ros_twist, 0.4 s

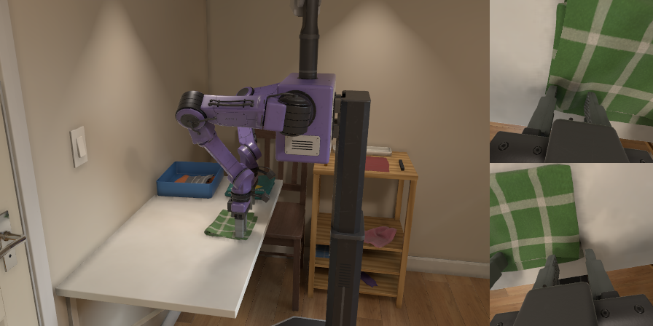R 259 -65 840, -1 0 -100, 0 -100 0, 40. L 259 88 798, 0 0 -100, 0 -100 0, 41. Base. Camera -71 1509 1526, 21 -93 -31, -98 -22 0

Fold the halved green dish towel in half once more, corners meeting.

right_twist: {linear: {x: 0.000, y: 0.000, z: 0.000}, angular: {x: 0.00, y: 0.00, z: 0.00}}
right_gripper: {position: 0.040}
left_twist: {linear: {x: -0.001, y: 0.000, z: 0.000}, angular: {x: 0.00, y: 0.01, z: 0.00}}
left_gripper: {position: 0.044}
cmd_vel: {linear: {x: 0.000, y: 0.000}, angular: {z: 0.000}}
